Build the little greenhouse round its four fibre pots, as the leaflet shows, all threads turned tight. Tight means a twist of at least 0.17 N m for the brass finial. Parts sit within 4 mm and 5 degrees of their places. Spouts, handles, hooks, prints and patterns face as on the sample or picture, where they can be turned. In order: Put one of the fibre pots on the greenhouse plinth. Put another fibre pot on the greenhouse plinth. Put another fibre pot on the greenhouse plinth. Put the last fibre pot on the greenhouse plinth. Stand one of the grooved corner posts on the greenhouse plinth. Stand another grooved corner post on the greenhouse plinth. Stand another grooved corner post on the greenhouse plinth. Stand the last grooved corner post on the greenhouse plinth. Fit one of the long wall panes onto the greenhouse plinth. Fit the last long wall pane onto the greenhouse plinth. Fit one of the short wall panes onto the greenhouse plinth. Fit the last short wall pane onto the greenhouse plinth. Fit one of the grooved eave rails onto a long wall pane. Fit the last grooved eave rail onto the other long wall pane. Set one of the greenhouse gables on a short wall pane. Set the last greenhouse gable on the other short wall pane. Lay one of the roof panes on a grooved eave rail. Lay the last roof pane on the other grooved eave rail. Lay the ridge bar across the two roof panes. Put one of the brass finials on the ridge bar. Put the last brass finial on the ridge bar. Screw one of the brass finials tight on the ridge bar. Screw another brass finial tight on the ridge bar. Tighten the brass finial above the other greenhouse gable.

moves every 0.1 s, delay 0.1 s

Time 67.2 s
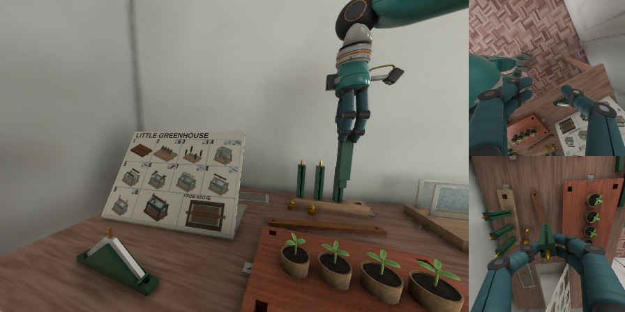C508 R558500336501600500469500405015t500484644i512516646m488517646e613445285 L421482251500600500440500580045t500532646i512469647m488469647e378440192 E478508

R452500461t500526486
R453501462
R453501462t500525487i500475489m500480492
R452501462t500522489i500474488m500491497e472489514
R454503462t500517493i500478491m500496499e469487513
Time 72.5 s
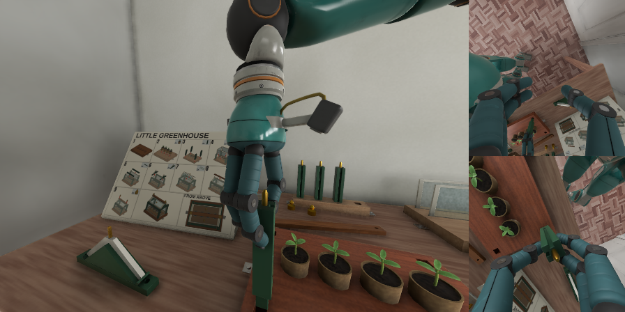C508 R507526293503599486436491424006t500490642i512521647m488506642e577445305 L421482251500600500440500580045t500532646i512469647m488469647e378440192 E478508

R500505501498502502500m500495498
R500507500
R500508500
R500509500
R500512500
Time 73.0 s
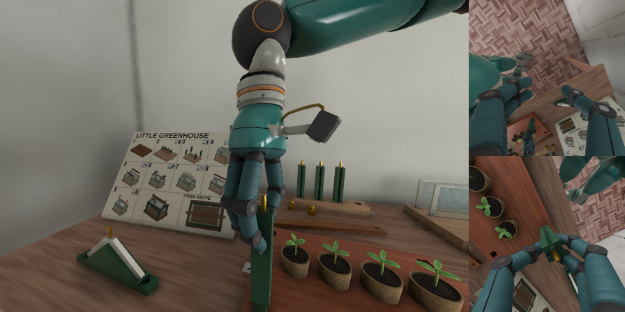C508 R507529293500599484435488425006t500490642i512521647m488506643e578447305 L421482251500600500440500580045t500532646i512469647m488469647e378440192 E478508

R501512500
R502512500
Rt500515493i500473488
hold
hold
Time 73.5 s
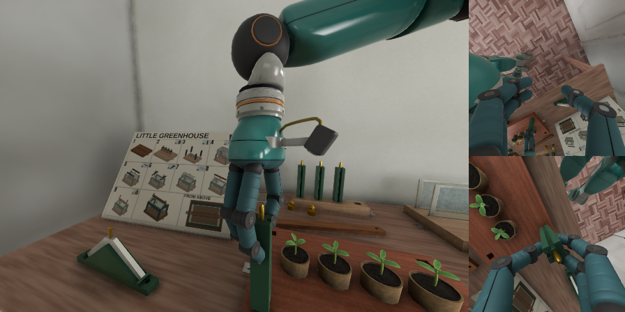C508 R507531293500599484435488425006t500491641i512521646m488506642e577448306 L421482251500600500440500580045t500532646i512469647m488469647e378440192 E478508

R502509499
R503512499
R503514499
R503513499t500516492i500472488
hold
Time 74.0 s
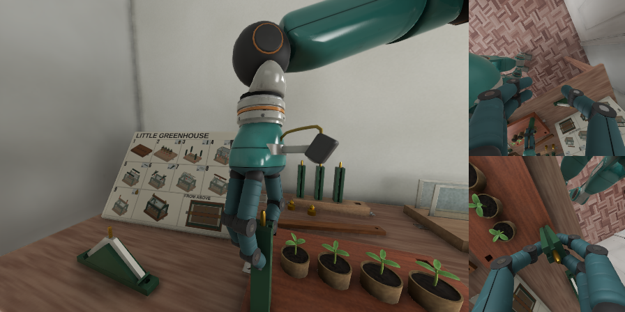C508 R507534293500599484435488425006t500490642i512521646m488506642e577449306 L421482251500600500440500580045t500532646i512469647m488469647e378440192 E478508

R502508499
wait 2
R502509499
R502510500
R502510500
R502508499
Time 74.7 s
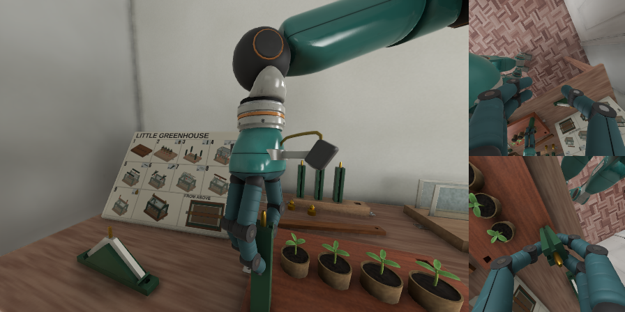C508 R507535293500599484435487425005t500490642i512521646m488505642e577450307 L421482251500600500440500580045t500532646i512469647m488469647e378440192 E478508

hold
Ri500471487m500497499
Rt500515493i500474489m500498500
R502504499t500513495i500475490m500500501
R502502499t500509496i500481493
R502501499t500503499i500493498m500500499
Rt500500499i500501500m500500499
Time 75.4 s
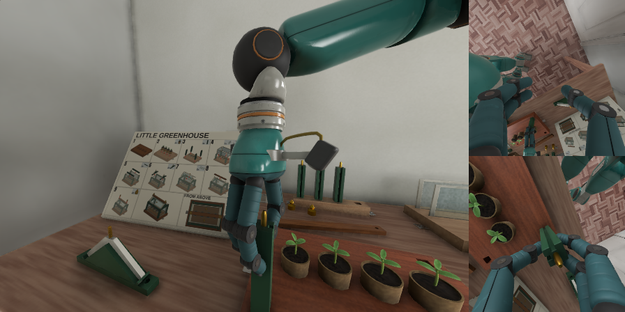C508 R507535293500599484435488425006t500490642i512521646m488505643e577450306 L421482251500600500440500580045t500532646i512469647m488469647e378440192 E478508

R502502499500501500500t500498500i500502500m500502500
Rt500497500i500502500m500503500
Rt500496500i500503500m500505501
hold
Rm500504500
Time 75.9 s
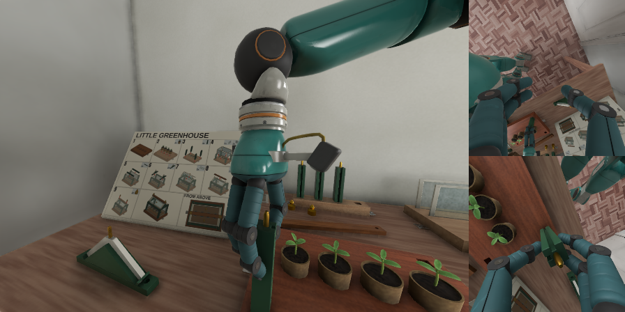C508 R508535293500599484434488426014t500486642i512525647m488508642e578450306 L421481251500600500440500580045t500532646i512469647m488469647e378440192 E478508

Ri500498500
Ri500496500m500502500
R500501500t500495501i500500499m500510502
R500507497504499500500t500491502i500502500m500516503
R500513495508499500500t500490503i500503500m500515504e491497501
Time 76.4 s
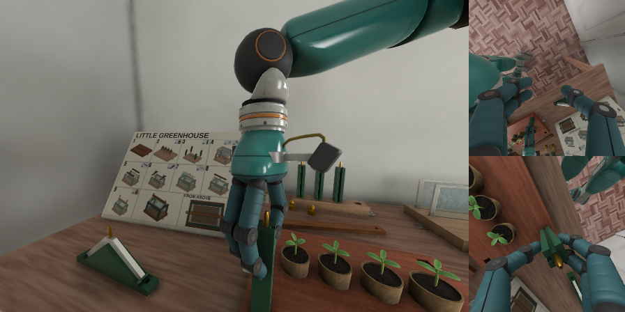C508 R508536293500599485434488426020t500482642i512524646m488516643e578450306 L421481251500600500440500580045t500532646i512469647m488469647e378440192 E478508

R500515493510500499500t500492502m500508502
R500514494509500499500m500503501
R500508496506500500500t500497501
R500503499
hold
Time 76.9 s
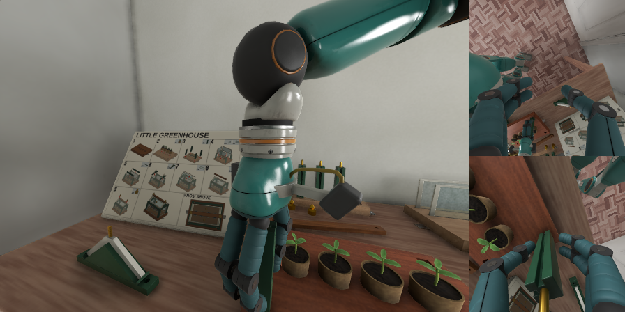C508 R508541290501600499435500424037t500472645i512527646m488527646e573449307 L421481251500600500440500580045t500532646i512469647m488469647e378440192 E478508

hold
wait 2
R500502500
R500503500500499500500
R499504500
R499504500
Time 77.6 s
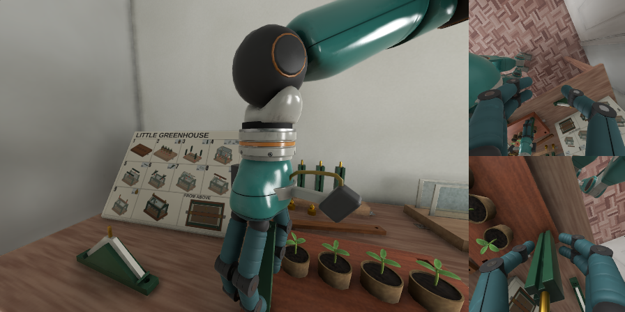C508 R508542290501600499435499424037t500472646i512527646m488527646e573450307 L421481251500600500440500580045t500532646i512469647m488469647e378440192 E478508

hold
hold
hold
R499502500
R499503500
R500503500
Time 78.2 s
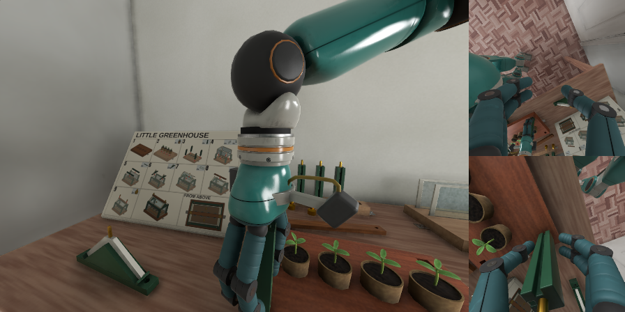C508 R507543290500600499435499424037t500472646i512527646m488527646e572451308 L421481251500600500440500580045t500532646i512469647m488469647e378440192 E478508

hold
hold
R500499500
R500496500
R500497500
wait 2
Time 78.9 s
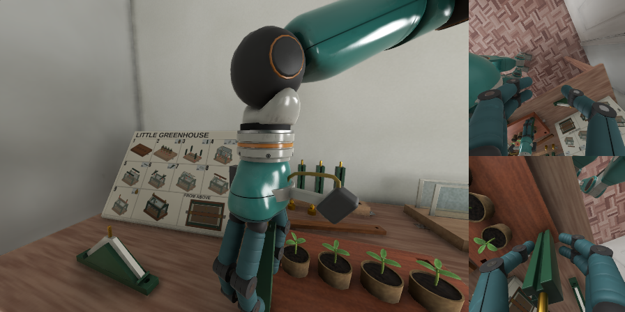C508 R507542290500600499435499424037t500472646i512527646m488527646e572450307 L421481251500600500440500580045t500532646i512469647m488469647e378440192 E478508

R500492500
R500482500
R500469500
R500458499e510476489
R500453499e512475488
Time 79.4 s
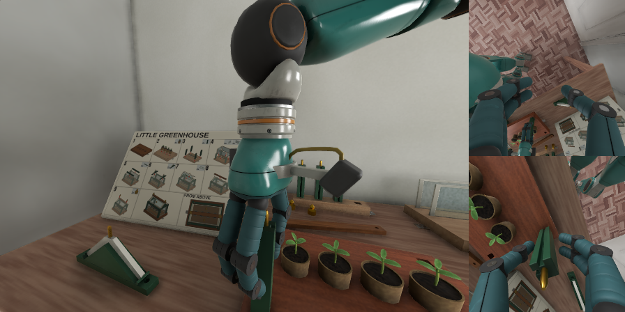C508 R507535290500600499435499424037t500472646i512527646m488527646e574446306 L421481251500600500440500580045t500532646i512469647m488469647e378440192 E478508

R500455499499500500500e510478488
R500467499
R500477500
R500490500500500500500
R500497500
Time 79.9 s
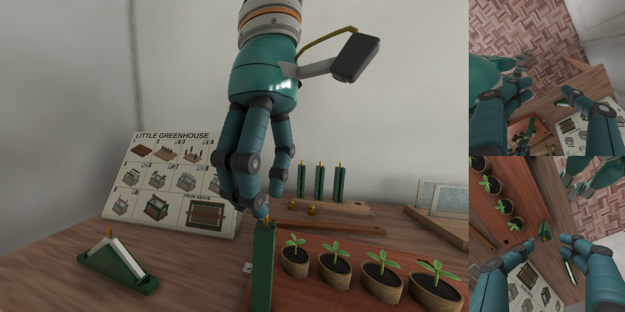C508 R507514290500600499435499424037t500472646i512527646m488527646e579436300 L421482251500600500440500580045t500532646i512469647m488469647e378440192 E478508

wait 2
Ri500501500m500501501
Rt500493502i500507502m500507502
Rt500481504i500522504m500522504
Rt500463502i500535502m500535502
Rt500464499i500535499m500535499
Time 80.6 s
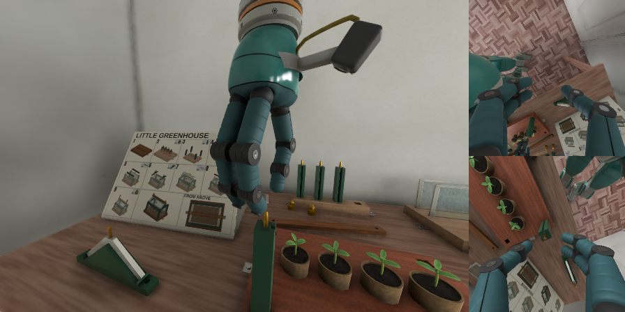C508 R507514290500600499436499424052t500465648i512534649m488534649e579436300 L421482251500600500440500580045t500532646i512469647m488469647e378440192 E478508

Rt500472496i500527497m500526497
Ri500516497m500515497
Rt500493498
hold
R500500501t500504499i500497499m500497499
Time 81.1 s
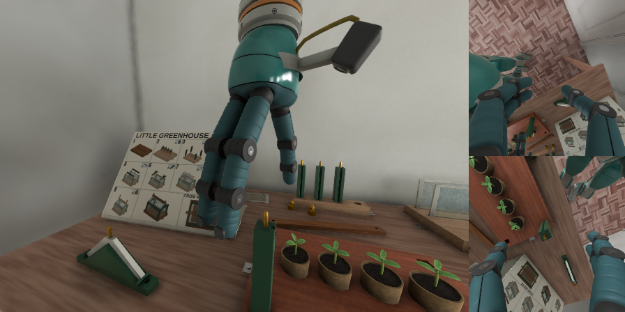C508 R507514290500600499436499424126t500426646i512573647m488573647e579436300 L421482251500600500440500580045t500532646i512469647m488469647e378440192 E478508

R504499506500499500500t500512500i500488500m500489500
R510498512500498500500t500512500
R518497523500497500500t500510499i500490499m500490499
R525496533500496500500t500507499i500490499m500490499
R531496541500495500500t500506500i500490500m500490500e529506491
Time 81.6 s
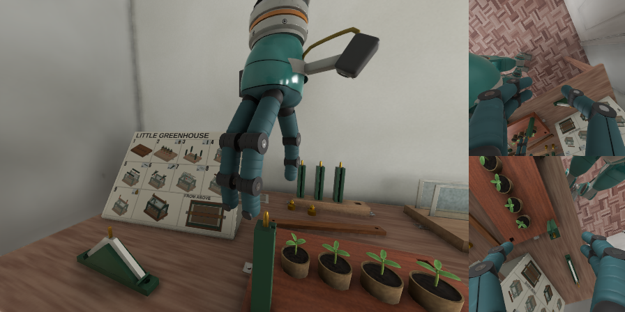C508 R511513296500600499438499422106t500438646i512561647m488561647e585438299 L421482251500600500440500580045t500532646i512469647m488469647e378440192 E478508

R535497546500494500500t500505500i500489500m500488500
R535498547500494500500t500506500i500488500m500488500
R536499547501494499500t500507500i500489500m500489500
R536500547501494499500t500508500i500488500m500488500
R536500547501494499500t500508500i500488500m500488500e511506496
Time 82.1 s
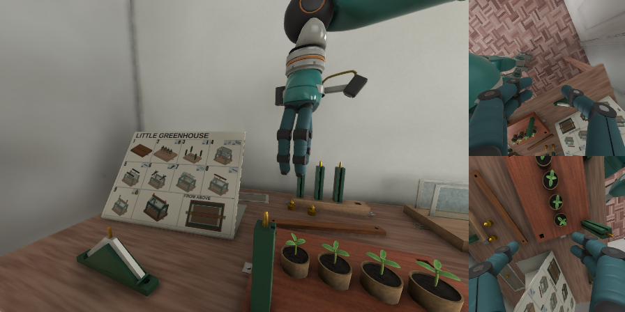C508 R529512320500600498446499416080t500447645i512545647m488544647e599443295 L421482251500600500440500580045t500532646i512469647m488469647e378440192 E478508

R535500547501494500500t500509500i500488500m500488500e506504498
R535500547501493500500t500509500i500488500m500488500
R536500546500493499500t500509500i500495500m500495500
R535501547500494499500t500512500i500495500m500495500
R535502547501494500500t500512500
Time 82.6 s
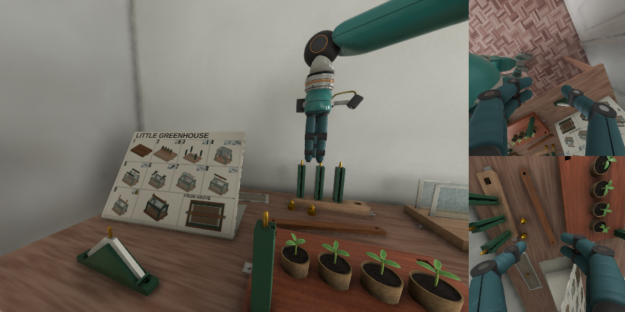C508 R549512347500600498457499410051t500460646i512529647m488528647e602447295 L421482251500600500440500580045t500532646i512469647m488469647e378440192 E478508

R534503546501494500500t500503499i500496499m500496499e487509510
R532505542501494500500t500511497i500489497m500489497e482509513
R527506537501495499500t500502500i500498500m500499500
R519504527501496499500t500510498i500494499m500494499
R512503517t500499501i500505501m500505501
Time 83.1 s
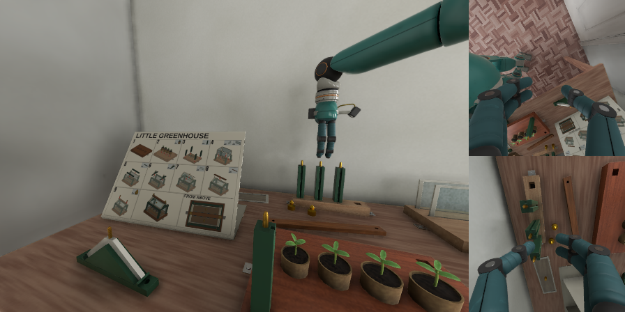C508 R567514370500600498466498406030t500474644i512521645m488521645e594453302 L421482251500600500440500580045t500532646i512469647m488469647e378440192 E478508

R505501508t500499501m500504501
hold
hold
hold
R499504501501500500500
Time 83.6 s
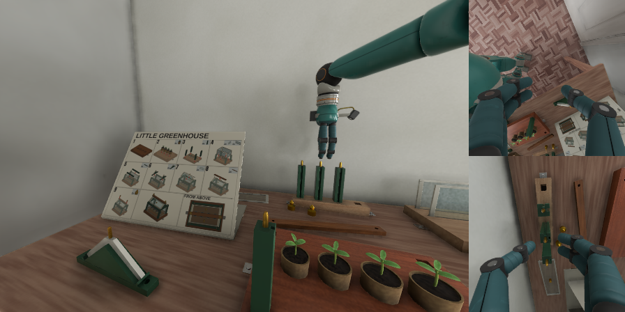C508 R570515375501600499468499405035t500473645i512525646m488525647e590455304 L421482251500600500440500580045t500532646i512469647m488469647e378440192 E478508

R499509502
R499516503
R498521503
R499523501
R500521500
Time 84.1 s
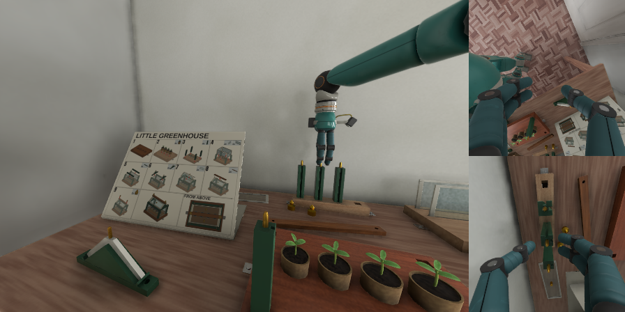C508 R569523376501600499468499405035t500473645i512526646m488525647e590459305 L421482251500600500440500580045t500532646i512469647m488469647e378440192 E478508

R500517500t500504499i500498500m500497499
R500511500t500502500m500499500
R500505500t500505499i500497499m500496499
Rt500499500i500501500m500501500
R500500500t500499501i500500501m500500501
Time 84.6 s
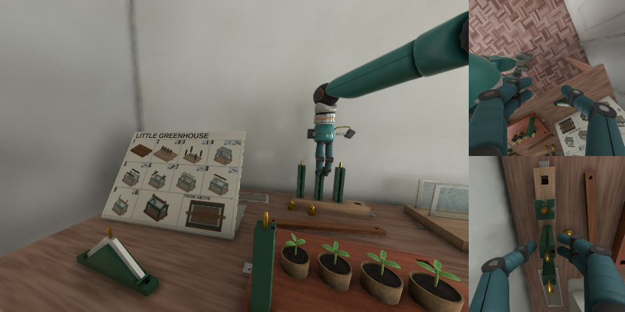C508 R569529376500600499468500405030t500476645i512524646m488524646e590462305 L421482251500600500440500580045t500532646i512469647m488469647e378440192 E478508

Rt500502501i500498501m500497501
R500500500500499500500t500510500i500489500m500489500
Rt500504499i500497499m500497499
Rt500514495i500489496m500489496
Rt500506498i500495499m500495498
